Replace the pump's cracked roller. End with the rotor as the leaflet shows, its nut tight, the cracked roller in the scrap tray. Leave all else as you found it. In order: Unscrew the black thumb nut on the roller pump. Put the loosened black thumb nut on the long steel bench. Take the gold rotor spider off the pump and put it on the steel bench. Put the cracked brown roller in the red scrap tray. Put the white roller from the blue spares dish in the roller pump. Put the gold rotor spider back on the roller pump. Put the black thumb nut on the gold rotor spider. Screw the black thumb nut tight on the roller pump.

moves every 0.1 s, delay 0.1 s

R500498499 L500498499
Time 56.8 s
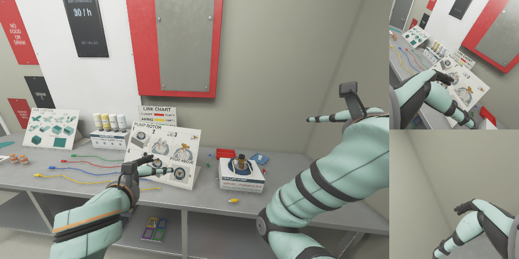C522 R586517331501525597598480505081t513490603i518589604m503590605e553583304 L474555328566521573575492434081t513510603i518411604m503411605e430610269 E493512

R500497498 L500497498
R500493497e489495497 L500492498e497494498
R500487497501500500500e481489493 L499487498501500500500e495487496
R499482496e482485491 L499482497e493481494
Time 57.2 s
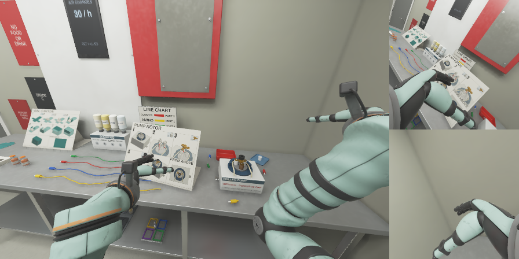C521 R586517332500524597598480505081t513490603i518589604m503590605e548582304 L474555329565521573575493434081t513510603i518411604m503411605e430609269 E493512

R499479496e484482490 L500479497e494478494
R499475498e485477490 L500476497e497475494
R500473499e485474491 L500473498e503476495
R500476499e488477490 L500476499e503478494
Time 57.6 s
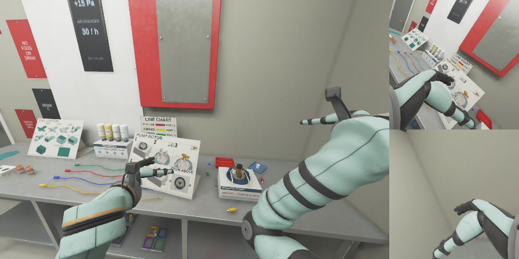C519 R585517337500524597598480505081t513490603i518589604m503590605e540581306 L473555335566521573575493434081t513510603i518411604m503411605e430609273 E493512

R500480499e492482490 L500479499e498479493
R500480499e493482490 L500480499e498479493
R500479499e493481491 L500479499e501480493
R500478499e493480491 L499478499e501479494
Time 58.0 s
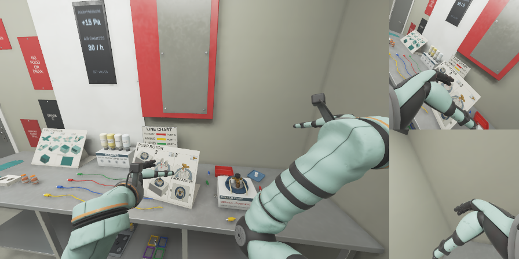C517 R584518342500524597598480505081t513490603i518589604m503590605e536582307 L472556339566521573575493434081t513510603i518411604m503411605e429610275 E493512

R500479499e494481491 L500479499e498479494
R500479499e494480492 L500479499e497478494
R500480499e494481492 L500480499e496478495
R499479499e494480493 L500480499e496478496
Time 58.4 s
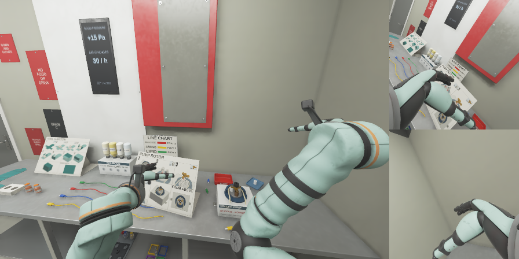C515 R584519347500524597598480505081t513490603i518589604m503590605e532582307 L472557344566521573575493434081t513510603i518411604m503411605e428611277 E493512

R500480499e494480493 L500480499e497478496
R500479499e494479493 L499479499e497478496
R500480499e495480493 L499480499e497478496
R500480499e495480494 L500480499e497478497
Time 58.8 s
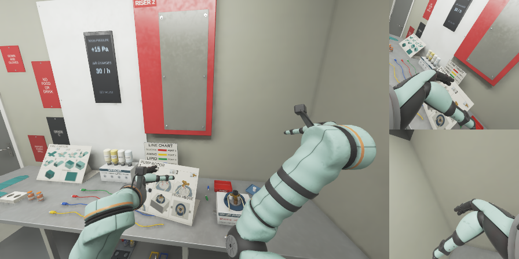C514 R583520350500524597598480505081t513490603i518589604m503590605e529582308 L471559347565521573575493434081t513510603i518411604m503411605e427611278 E493512

R500480499e494479494 L500479499e498478498
R500480499e494478494 L500480499e498478497
R500480500e494479494 L500481499e497479496
R500479500e493477495 L500479499e498478498
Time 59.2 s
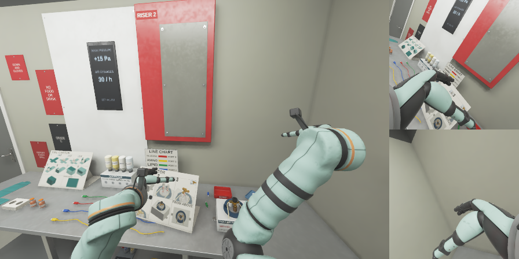C513 R583521353500524597598480505081t513490603i518589604m503590605e526582307 L471560350565521573575493434081t513510603i518411604m503411605e426611279 E493512

R500480499e493478495 L500479499e499479499
R499481499e494479495 L500481499e499480498
R500481499e493479495 L500482499e498480498
R500482499499500500500e492478495 L500483499e498481498
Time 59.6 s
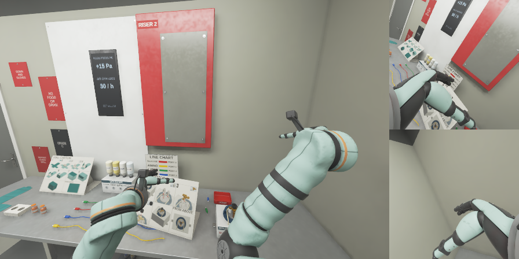C512 R582522354500524597598480505081t513490603i518589604m503590605e523581307 L471560351565521573575493434081t513510603i518411604m503411605e425611280 E493512

R500485498e491481494 L500486499499500500500e497483496
R500491498e491487494 L500490499e497487497
R500495499e493492496
Re497498499
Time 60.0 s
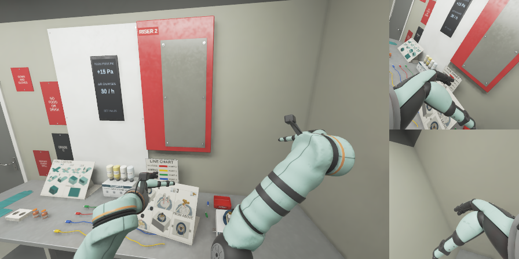C512 R582525355500525597598480505081t513490603i518589604m503590605e519580305 L471563352565521572575492434081t513510603i518411604m503411605e424612279 E493512

hold
hold
hold
hold
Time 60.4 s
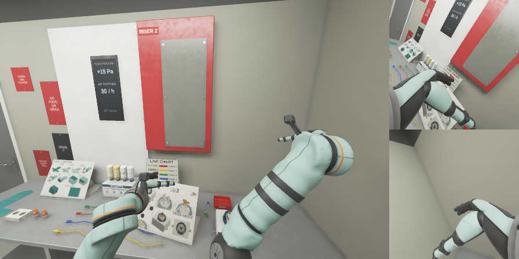C512 R582524355500525597598480505081t513490603i518589604m503590605e519580305 L471563352565522572575492434081t513510603i518411604m503411605e424612279 E493512

Re505504502
Re512509504 L500497498
Re513509504
hold
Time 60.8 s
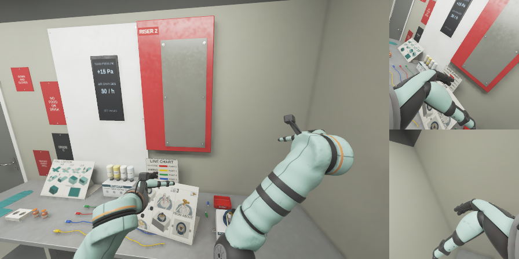C512 R582524355501525597598480505081t513490603i518589604m503590605e523583306 L471562352565521572575492434081t513510603i518411604m503411605e424612280 E493512

hold
R500498498
hold
hold
B501500500
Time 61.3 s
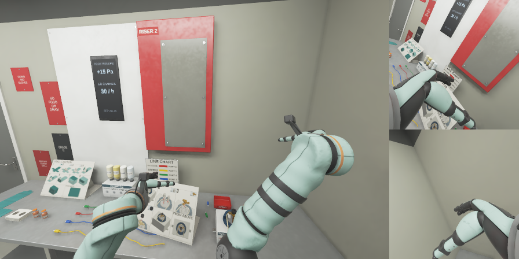C512 R582524355500525597598480505081t513490603i518589604m503590605e523583306 L470562352565521572575492434081t513510603i518411604m503411605e424612279 E493512

B507501500
B516502501
B526503502
B536505502
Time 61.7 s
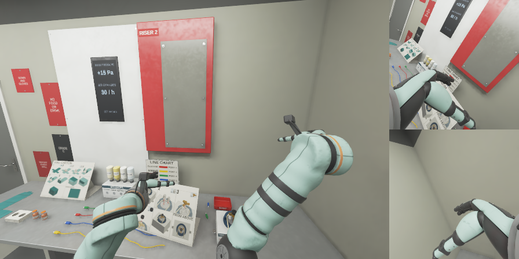C511 R582524355500524597598480505081t513490603i518589604m503590605e522583311 L470562353565521573575493434081t513510603i518411604m503411605e423612284 E493512

B544506503
B551506503
B556507503
B558508504
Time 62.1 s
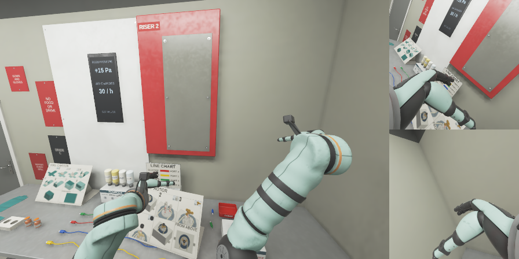C512 R582524355500525597598480505081t513490603i518589604m503590605e522583310 L470562352565521573575492434081t513510603i518411604m503411605e423611283 E493512

B559508504
B559507503
B555507503
B551507503
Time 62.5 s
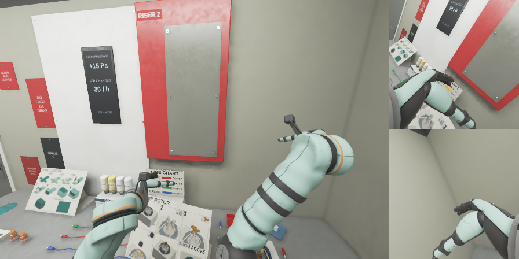C512 R582524355500525597598480505081t513490603i518589604m503590605e522583309 L471562352565521572575492434081t513510603i518411604m503411605e423611282 E493512

B546506503
B537505503
B528504502
B519502501
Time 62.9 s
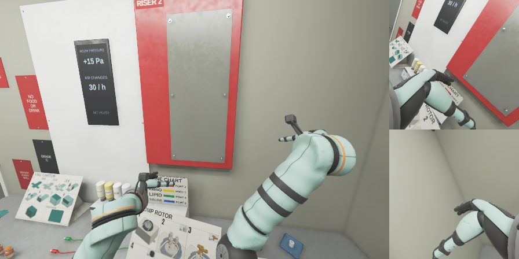C512 R582525354500525597598480505081t513490603i518589604m503590605e523582305 L471563351565522572575492435081t513510603i518411604m503411605e424612278 E493512

B509501500
hold
hold
hold
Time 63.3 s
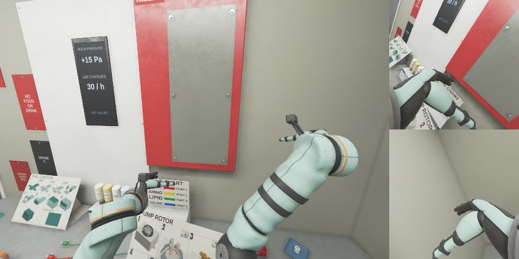C512 R582524354500525597598480505081t513490603i518589604m503590605e523582306 L471562351565521572575492434081t513510603i518411604m503411605e424612279 E493512

hold
hold
E495505
E476526
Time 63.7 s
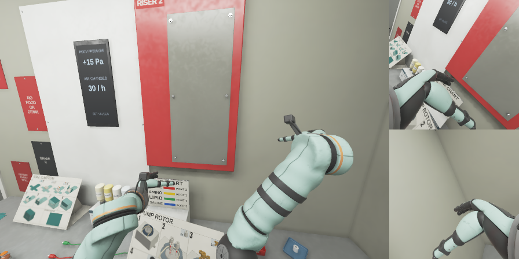C512 R582524355500525597598480505081t513490603i518589604m503590605e523583307 L470562352565522573575492435081t513510603i518411604m503411605e424611280 E493512

E446557
E416589
E396610
E392615
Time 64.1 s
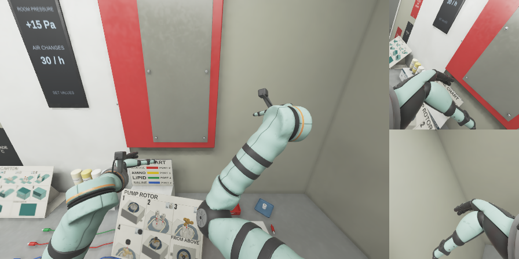C527 R548518372476525594594480529081t513490603i518589604m503590605e502576311 L441556342546521586589492455081t513510603i518411604m503411605e413605260 E479527

E406600
E435569
hold
hold
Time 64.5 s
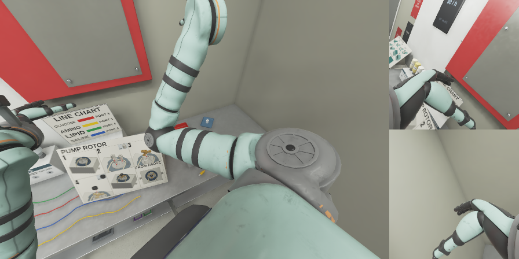C550 R490510385443525578576480562081t513490603i518589604m503590605e471568310 L402548316510522597599492491081t513510603i518411604m503411605e407597230 E457550

R502498498 L502498498
hold
hold
hold
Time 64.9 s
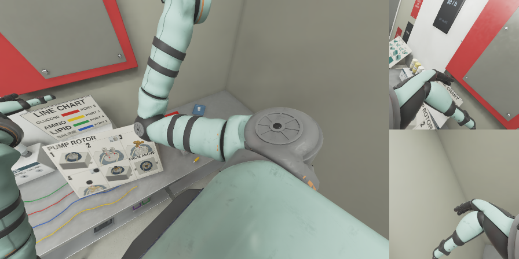C552 R486509385441525577574480564081t513490603i518589604m503590605e469568310 L400547314507521597600492494081t513510603i518411604m503411605e407597228 E455552

hold
Rm500498500
Ri498500500m500484499
Ri496500500m500463488
Ri496500500m501453468
Ri497500500m502463463
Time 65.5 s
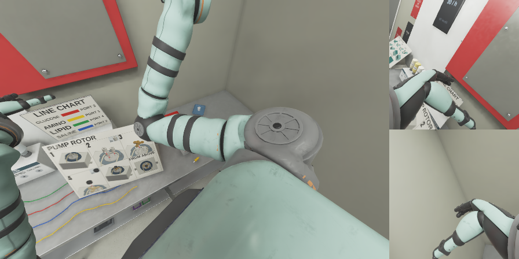C552 R486509385441525577574480564074t513490603i515589604m503563600e469568310 L400547314507521597600492494081t513510603i518411604m503411605e407597228 E455552

Rm502483472
hold
Rm500498494
Rm500500496
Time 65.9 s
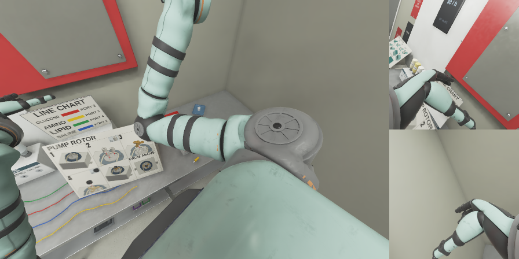C552 R486509385441525577574480564061t513490603i513589604m505537566e469568310 L400547314507521597600492494081t513510603i518411604m503411605e407597228 E455552

R502504498499499499500t500506501i500495501e502505501
R502513497497499496500t500511501i500489501e506512503
R503524496494498493500t500512501i500488501e511520506
R503534495491496491500t500513500i500487500e516527508
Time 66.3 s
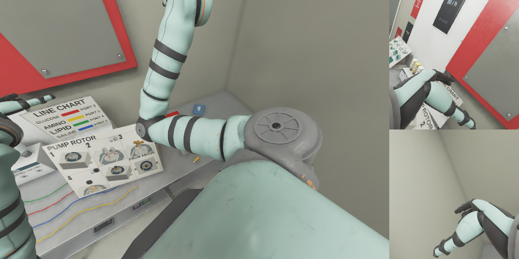C552 R486514384441530575573479565049t513497604i513581605m505537563e471573312 L400547314507521597600492494081t513510603i518411604m503411605e407597229 E455552

R503541495490495489500t500512500i500488500e520531507
R504545494489495487500t500506500i500493500m500500499e523532505
R504547493488495486500t501522497i501478497m500500497e525533503
R503548493487494486500t500504500i500498500m500499500e526532501
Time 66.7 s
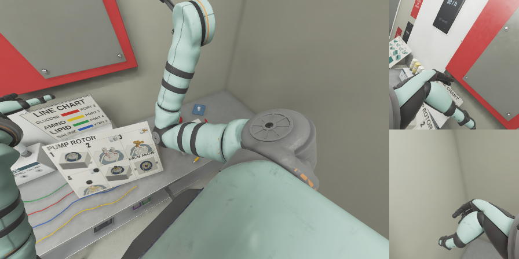C552 R487534382444551565564477573031t513509605i513568605m505537562e481587314 L400547314507522597600492494081t513510603i518411604m503411605e407597228 E455552

R504549493487494486500t501517497i501484497m500500499e528531500
R503549494487495486500t499493501i499508501m500500501e529531498
R503549494487495486500i499507501e531529496
R503549494488494487500t499491501m500500501e533527495
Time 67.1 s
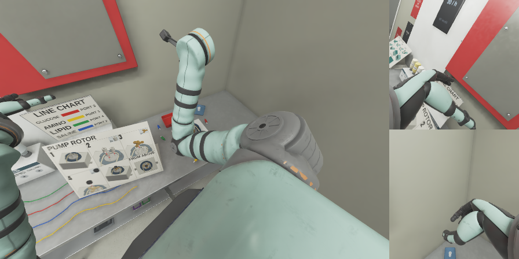C552 R489557379453573550553478582017t513519604i513559605m505537561e495601313 L400547314507522597600492494081t513510603i518411604m503411605e407597228 E455552

R503549494488494487500e530524491
R503549494487495486500e523520486
R502548493487495487500e519517483
R501548493488494487500
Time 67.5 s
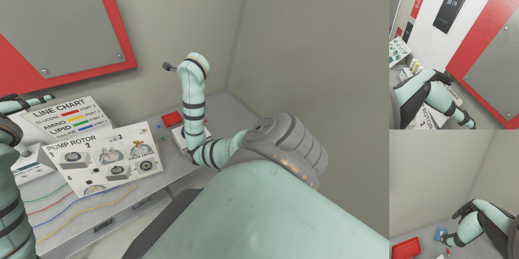C552 R490580376467589532542483589027t512513604i513567606m505537562e507611307 L400547314507522597600492494081t513510603i518411604m503411605e407597228 E455552

R501549493488494486500
R502549494488495487500
R502549494488495487500e519510489
R502548494488495487500e519509492
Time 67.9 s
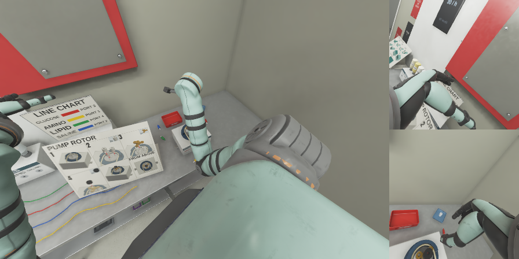C552 R491603373485598513532492594027t512512604i513567606m505537562e516617301 L400547314507521597600492494081t513510603i518411604m503411605e407597228 E455552

R502543495491496490500e517507493
R501536496494497493500e516506494
R501528497496498496500e515504496
R501519498e516503499
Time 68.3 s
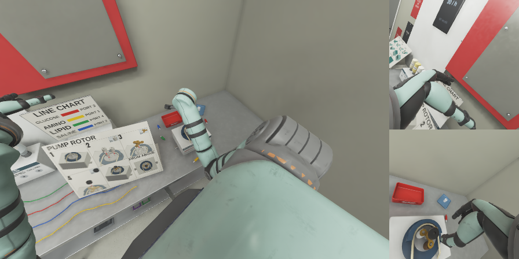C552 R492622371500600501526499596027t512512604i513567606m505537562e523620298 L400547314507522597600492494081t513510603i518411604m503411605e407597228 E455552

R500511499e514501502
Re510500504
hold
R501499499e505500504
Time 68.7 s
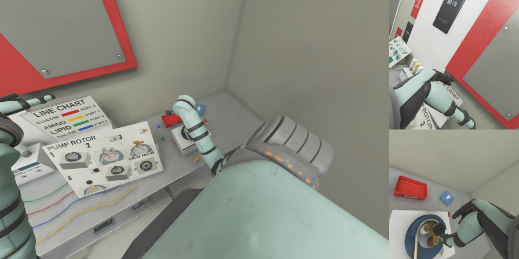C552 R492626371500600500526500597027t512512604i513567606m505537562e527620299 L400547314507521597600492494081t513510603i518411604m503411605e407597228 E455552

Re505500504
hold
hold
hold
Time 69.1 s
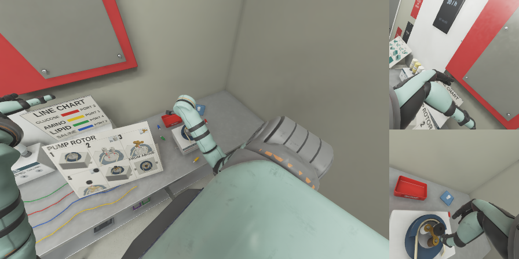C552 R492626371500600500526500597027t512512604i513567606m505537562e529620300 L400547314507522597600492494081t513510603i518411604m503411605e407597228 E455552

hold
R500497498
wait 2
R501499499
R501506500e511500504
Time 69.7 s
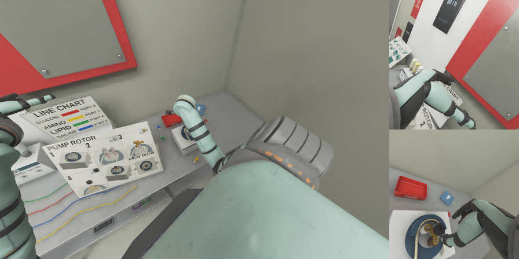C552 R492626371500600500526500597027t512512604i513567606m505537562e528620300 L400547314507522597600492494081t513510603i518411604m503411605e407597228 E455552

R502515501e522500507
R503519502e525499508
R503520502e520499505
R502516500e513500501
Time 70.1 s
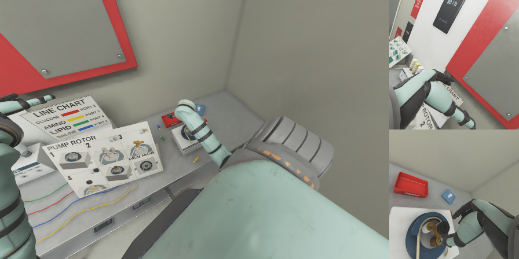C552 R493635372500600500526500597027t512512604i513567606m505537562e537620303 L400547314507522597600492494081t513510603i518411604m503411605e407597228 E455552

R501512499
R500506499
R500501499
R500499499
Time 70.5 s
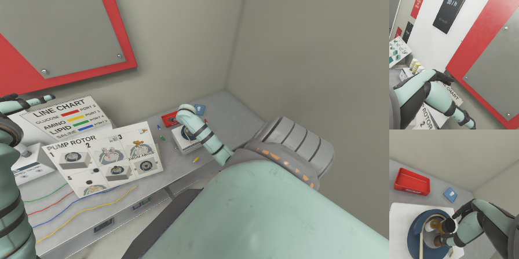C552 R493638372500600500526500597027t512512604i513567606m505537562e540620303 L400547314507522597600492494081t513510603i518411604m503411605e407597228 E455552

R500499499
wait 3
R500499499t500505500i500495500
R500500499
Rt500505500i500494500
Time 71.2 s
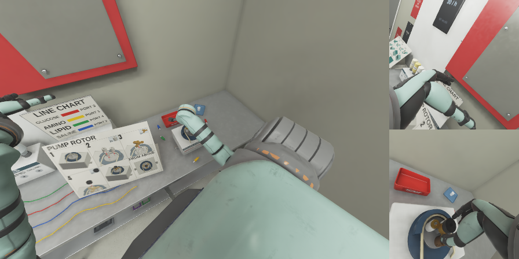C552 R493639372500600500526500597024t512514604i513565606m505537562e540620303 L400547314507522597600492494081t513510603i518411604m503411605e407597228 E455552

R500499499t500504500i500494500
Rt500504500i500494500
Rt500504500i500493500
Rt500504500i500499499
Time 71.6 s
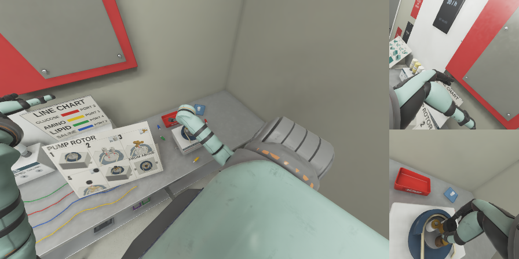C552 R492639372500600500526500597016t513519604i512559606m505537562e540620303 L400547314507522597600492494081t513510603i518411604m503411605e407597228 E455552

R500498498501499500500t501507498i502489497
R500498498500494500500t502524492i504473490m500500498
R500498499500486500500t505538482i508460479m500500497
R501498499500475500500t505538481i507460477
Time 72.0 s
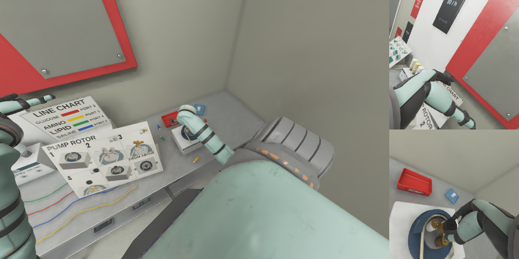C552 R492639372500600500515500599012t513522604i514556605m505537561e544619304 L400547314507522597600492494081t513510603i518411604m503411605e407597228 E455552

R501498498500465500500t503532486i504467483m500500497e549484519
R502498498500457501500t503535483i506465481m500500497
R502498498499452501500t503538480i507462477
R502498499499457501500t504540478i508460475m500500497
